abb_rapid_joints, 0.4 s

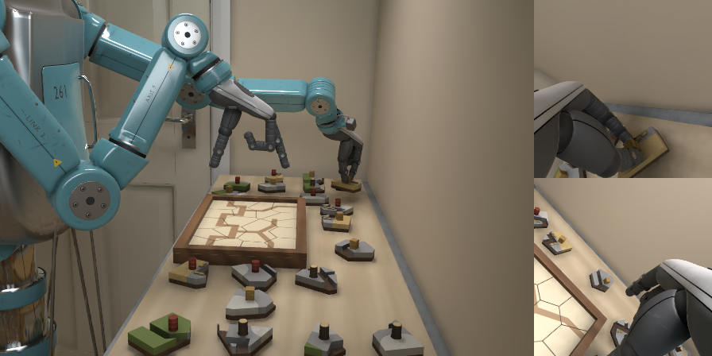R joints 28 -12 -27 123 -18 -115 17, 439 -67 185, 0 0 -100, 100 0 0, 72, tips 15 -12 123, 16 105 124, 6 44 74. L joints 65 9 -31 34 -1 -69 60, 684 314 68, 0 0 -100, -70 -71 0, 1, tips 15 -35 125, 16 -59 125, 6 -44 71. Torso joints 373. Base. Camera 418 -948 377, 5 97 -24, 100 -5 2
T_ROB_R: MoveAbsJ [28.4,-11.8,-26.7,122.8,-18.0,-114.9,16.7], vmax, fine, tool0;
T_ROB_R: g_MoveTo 71.8;
T_ROB_R: Set_thumb [15.2,-12.3,123.0];
T_ROB_R: Set_index [15.6,105.3,123.8];
T_ROB_R: Set_middle [6.3,43.6,74.2];
T_ROB_L: MoveAbsJ [65.3,9.5,-30.7,34.1,-0.5,-69.1,59.9], vmax, fine, tool0;
T_ROB_L: g_MoveTo 1.1;
T_ROB_L: Set_thumb [15.2,-35.4,124.6];
T_ROB_L: Set_index [15.6,-59.2,125.5];
T_ROB_L: Set_middle [6.4,-43.8,71.1];
Set_torso [373.2];
Set_base [0.0,0.0,0.0];

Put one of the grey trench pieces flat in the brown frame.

T_ROB_R: g_MoveTo 72.0;
T_ROB_R: Set_thumb [15.0,-12.0,123.1];
T_ROB_R: Set_index [15.9,105.6,124.2];
T_ROB_R: Set_middle [6.1,44.0,74.3];
T_ROB_L: MoveAbsJ [65.3,11.0,-29.8,40.8,0.2,-75.0,58.1], vmax, fine, tool0;
T_ROB_L: g_MoveTo 0.3;
T_ROB_L: Set_thumb [15.8,-38.7,123.9];
T_ROB_L: Set_index [15.6,-56.5,124.6];
T_ROB_L: Set_middle [6.4,-43.7,69.7];
Set_base [-0.1,-0.1,0.0];
